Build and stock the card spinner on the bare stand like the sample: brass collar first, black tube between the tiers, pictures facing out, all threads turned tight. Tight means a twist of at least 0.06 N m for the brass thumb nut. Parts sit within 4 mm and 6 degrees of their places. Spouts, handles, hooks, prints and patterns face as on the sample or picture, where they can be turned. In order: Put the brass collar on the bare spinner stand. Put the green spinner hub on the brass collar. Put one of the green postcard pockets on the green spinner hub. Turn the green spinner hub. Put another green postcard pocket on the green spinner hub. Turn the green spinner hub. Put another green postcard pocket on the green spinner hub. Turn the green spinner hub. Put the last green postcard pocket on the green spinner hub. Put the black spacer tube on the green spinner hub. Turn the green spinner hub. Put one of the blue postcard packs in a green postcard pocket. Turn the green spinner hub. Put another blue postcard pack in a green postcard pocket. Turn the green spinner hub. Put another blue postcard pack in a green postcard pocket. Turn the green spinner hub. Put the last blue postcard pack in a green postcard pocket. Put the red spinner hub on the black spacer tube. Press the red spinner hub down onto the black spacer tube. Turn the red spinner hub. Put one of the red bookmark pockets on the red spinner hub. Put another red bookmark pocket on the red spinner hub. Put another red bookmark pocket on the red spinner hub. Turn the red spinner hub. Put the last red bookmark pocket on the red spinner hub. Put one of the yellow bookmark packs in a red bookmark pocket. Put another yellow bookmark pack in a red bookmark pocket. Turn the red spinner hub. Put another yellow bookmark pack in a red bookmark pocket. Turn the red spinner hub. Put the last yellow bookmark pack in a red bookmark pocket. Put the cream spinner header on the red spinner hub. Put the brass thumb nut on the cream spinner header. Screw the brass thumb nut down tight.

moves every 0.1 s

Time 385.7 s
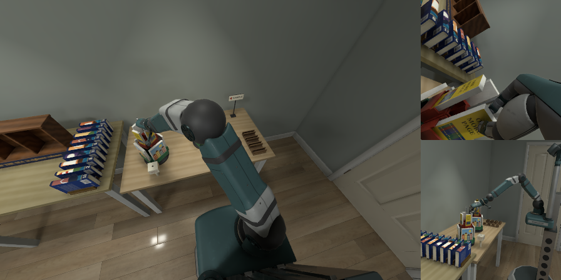C550 R413643390490591541413472540001t515536624i516559625m507545563e499552311 E491550

Rt500499500i500501500
R501500499t500497500i500503500
R501500500t500495500i499505500
R501498500t500481500i499518500m500499505
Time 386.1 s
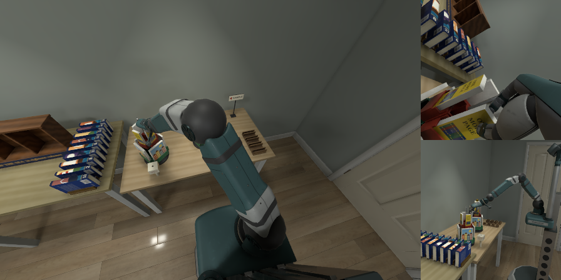C550 R414643390490591541413472540008t515532624i516564625m507545563e499552310 E491550

R501489500i499516500m500499504
R501481497m500498507
R501479485501497498500t500495500i500503500m500499507
R498484470502493496500
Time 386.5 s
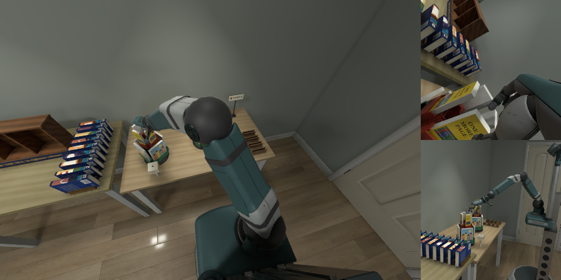C550 R414636386490590542411473537030t515516624i515578625m507543572e501549307 E491550

R483500461504487491500m499501504
R469519461505482487500
R466541479507482485500
R474554498508484485500
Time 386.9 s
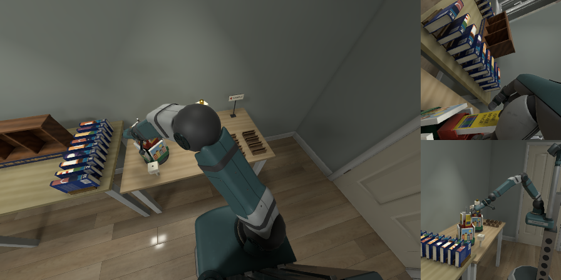C550 R404646375496588548402489513031t515515624i515578625m506544574e496551305 E491550

R481553507506488488500
R486544508504492492500
R492535510
R496527512501500499500
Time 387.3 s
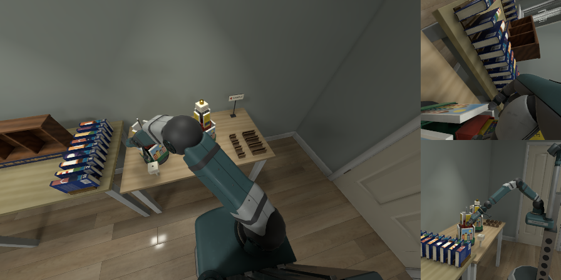C550 R399664379500585552400499503031t515515624i515578625m506544574e486564311 E491550

R495515509
R493506504
R495501500
hold
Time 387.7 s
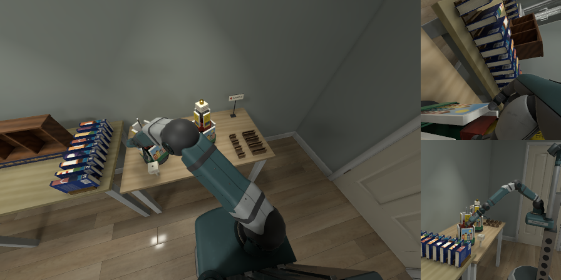C550 R397667381500585552400498503031t515515624i515578625m506544574e483568313 E491550

hold
R500499500
hold
R499499500501499500500
R498500500
R497500500
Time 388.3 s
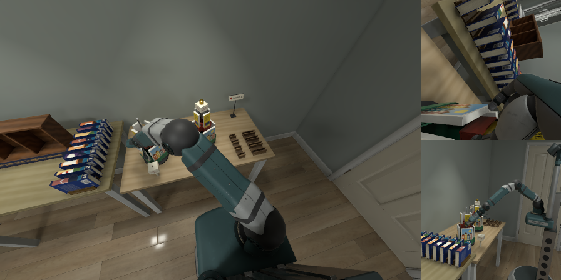C550 R396667381500585553400498503031t515515624i515578625m506544574e483569313 E491550

R497500500
hold
hold
hold
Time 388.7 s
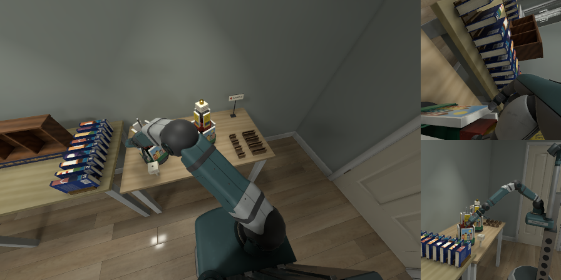C550 R395667381500585553400498502031t515515624i515578625m506544574e483569313 E491550

R501491494500499500500
R502484488
R502481487500499500500
R501485490500499500500
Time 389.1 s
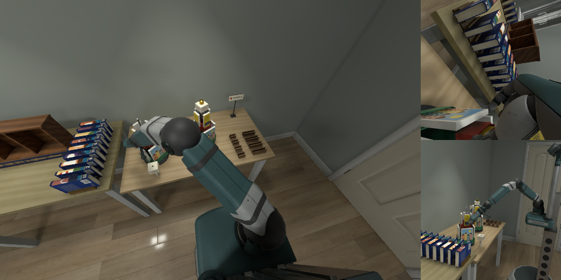C550 R396661377499585553400498501031t515515624i515578625m506544574e484565311 E491550

R500491495
hold
hold
hold
hold
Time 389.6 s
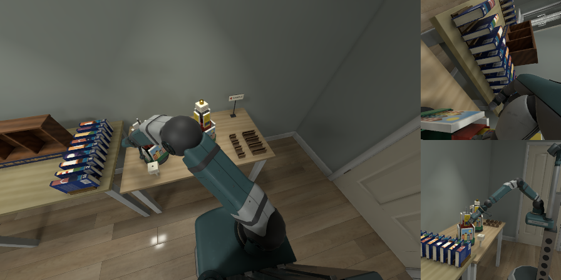C550 R396659376499585553400498500031t515515624i515578625m506544574e485563310 E491550

R500500500i500501500
Rt500497501i501505501m500500504
Rt500489502i501511502m499505523
Rt500480500i504521500m498528543
Rt500478498i503518499m499551543
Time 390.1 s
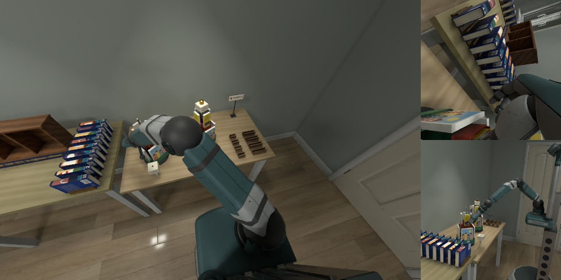C550 R396659376499585553400498500062t515500625i518596626m505558611e485563310 E491550

Rt500484497i502512498m501551525
Ri503507498m499533507
Rm500517500
hold
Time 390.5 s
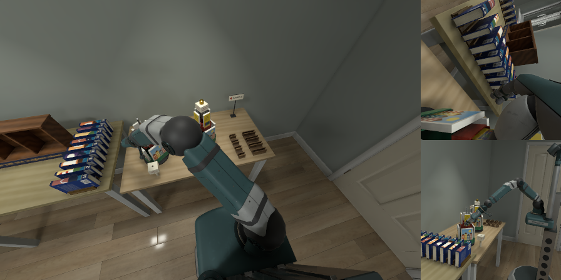C550 R396659376499585553400498500096t515488623i521604625m504604626e485563310 E491550

hold
hold
R503503492501498499500t500506502i500498501m500497500
R508508484502495497500t500510502i500489501m500488500
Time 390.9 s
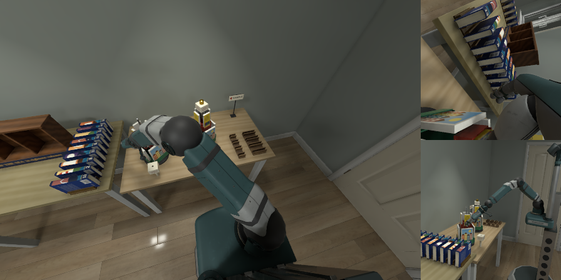C550 R397660373498584554400499498096t515491624i521602626m505604625e485563309 E491550

R514517475504492495500t500509501i500490500
R520525471506490493500i500498499m500495500
R524532469506488492500t500503500i500499499m500497500
R525534471506489493500t500501500i500499500m500499500
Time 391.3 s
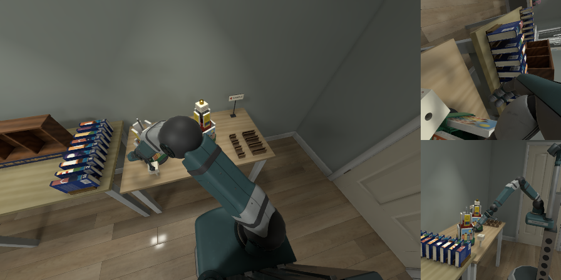C550 R405671362498580560402510484080t515499625i521594625m505594625e486560306 E491550

R522529475505490494500t500507501i500494501m500496500
R518522478504492495500t500502500i500498500m500499500
R512514483503494496500t500507500i500495500m500498500
R508509488502496498500t500498500i500503500m500501500
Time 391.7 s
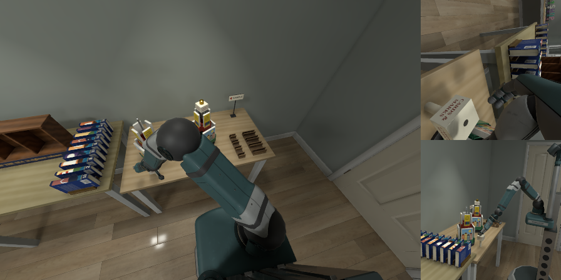C550 R412679354496576565405517474071t515504625i521589626m505592625e485560305 E491550

R504505494501498499500
hold
hold
hold
R498497499
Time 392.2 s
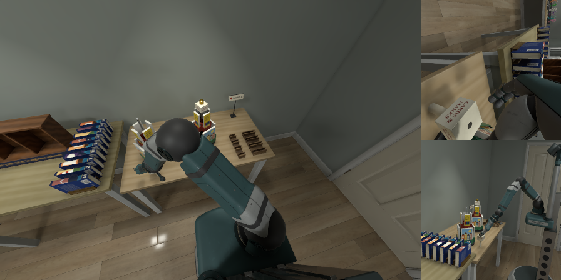C550 R413680353495576565405517473078t515500625i521593626m505593625e484560304 E491550

R497495498
R499498500
R502503502
R503503502
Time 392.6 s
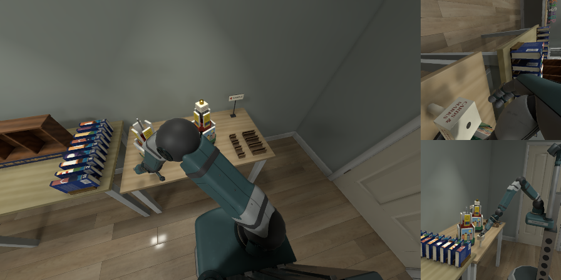C550 R413680353496576565405517473078t515500625i521593626m505593625e485560304 E491550

R502501501
hold
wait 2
R500500500
R500499501499502501500t500501500m500499500
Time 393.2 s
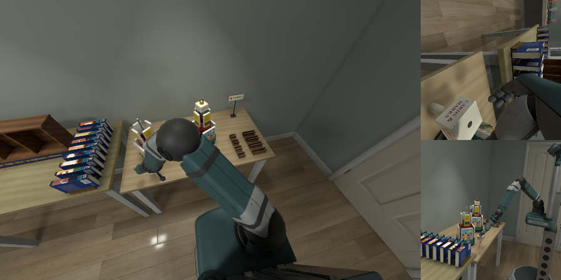C550 R413680353496576565405517473078t515500625i521593626m505593625e485560304 E491550

R500497502496506504500t500500499m500501500
R501495504493511507500t500502500i500499500m500499500
R504494505490516511500t500498500i500502500m500501500
R506495506488519513500t500499500i500501500
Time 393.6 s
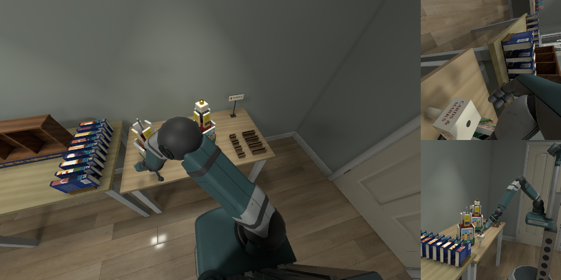C550 R413679354497581558401506486077t515501625i521593626m505593625e486559305 E491550

R508497506487520515500
R509500505486520515500
R512503504486520516500
R513504503486520516500
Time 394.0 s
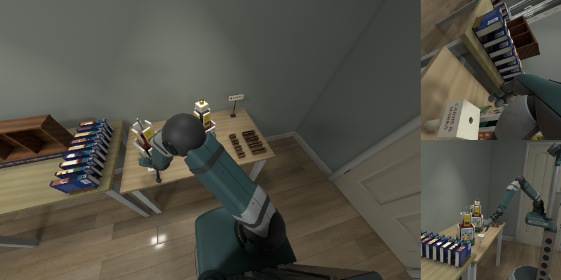C550 R417679356493591542403485517079t515500625i521594626m505594625e488559307 E491550

R514505502486519516500
R514505502486519517500
R514505502485519517500
R513505501485518517500
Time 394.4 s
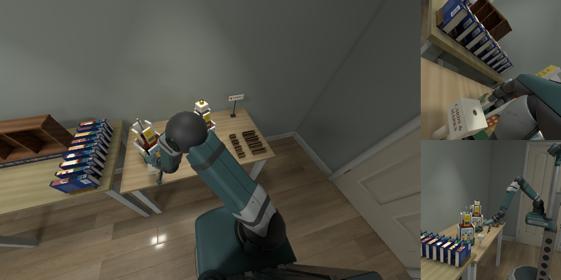C550 R422681356480595525417470547079t515500625i521594626m505594625e489560310 E491550

R513504502485518518500
R512503503486518518500
R510502503485517519500
R508501504485516519500
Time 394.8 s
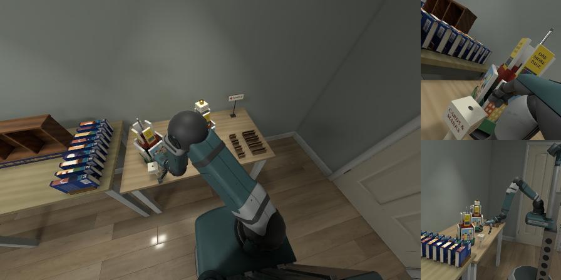C550 R426682356460591512442464573079t515500625i521594626m505594625e489562313 E491550

R505500506485516519500
R503499507487514518500
R501499508488512516500
R499498507491509513500
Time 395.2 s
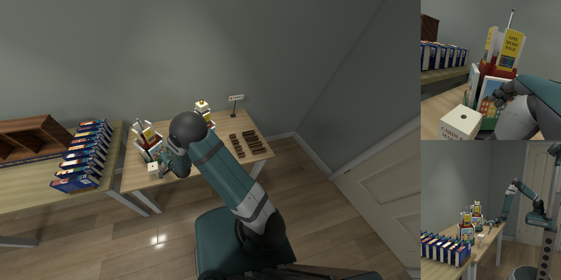C550 R426681359440580505467469589079t515500625i521594626m505594625e488565316 E491550

R498498506494506509500
R499499504496503505500
hold
hold
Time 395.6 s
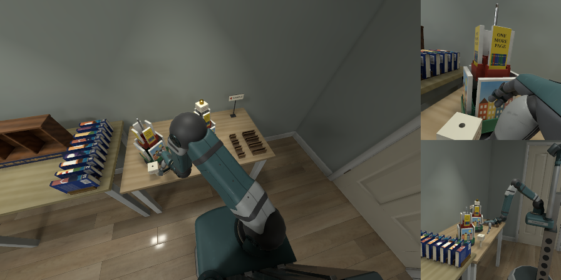C550 R426681360433574504476473593079t515500625i521594626m505594625e488566317 E491550

hold
hold
R500500500500500500500
R501500500
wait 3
R492499499500499500500
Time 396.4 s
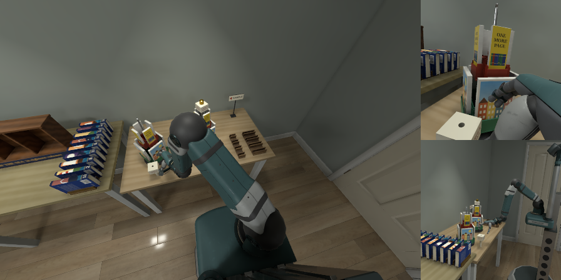C550 R426681360433574504475473593079t515500625i521594626m505594625e488566317 E491550

R483499497501497500500
R476500496501496500500
R475501496500496500500
R482507496500497500500
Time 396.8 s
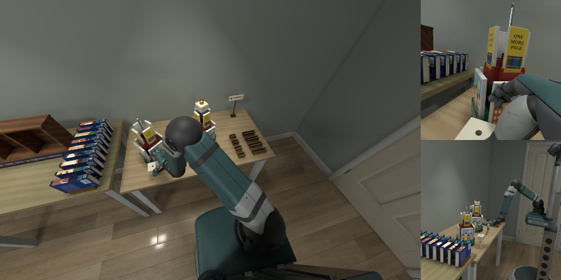C550 R416681358433575501471472592079t515500625i521594626m505594625e485568316 E491550

R490514497
R496519499
R498520500
R500518500
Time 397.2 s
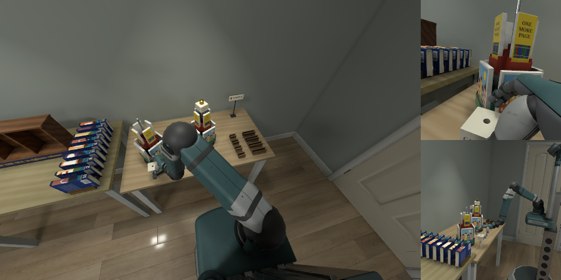C550 R414689358433574500470472591079t515500625i521594626m505594625e481574317 E491550

R501514500
R501508500
hold
hold
hold
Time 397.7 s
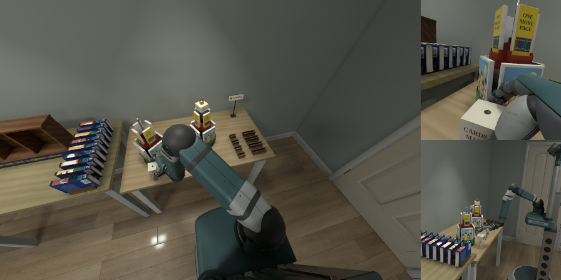C550 R414692358433574501470472591079t515500625i521594626m505594625e480578318 E491550

Rt500504500i500497500m500495500
hold
Rt500504500m500495500
Rt500504500i500497500m499495500
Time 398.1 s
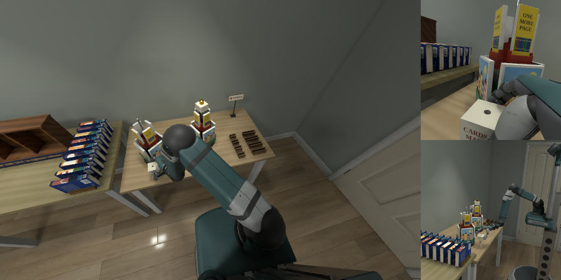C550 R415692358433574501470472591070t515504625i521591626m505588625e480578318 E491550

Rt500504500m499495500
Rt500504500i500497500m500495500
Rt500504500i500497500m500495500
Rt500504500m500495500
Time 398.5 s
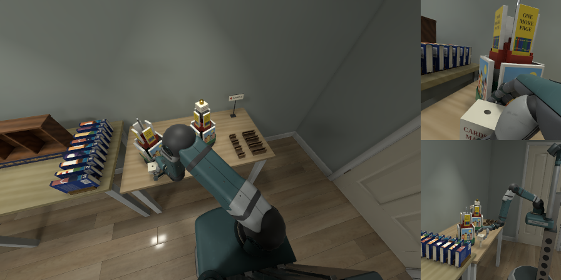C550 R415692358433574501470472591061t515509625i521587626m504582625e480578318 E491550

Rt500504500i500497500m500495500
Rt500499500m500499500
Ri500497500
Ri500497500
Ri500496500
hold
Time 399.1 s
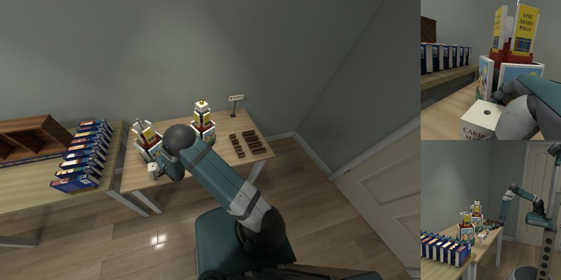C550 R414692358433574501470472591059t515508625i521583626m504581626e480578318 E491550

Rt500503500i500500499m500498500
Rt500510499i500497499m500496499
Rt501516499i500493499m500495499
Rt501516499i500491500m500495499
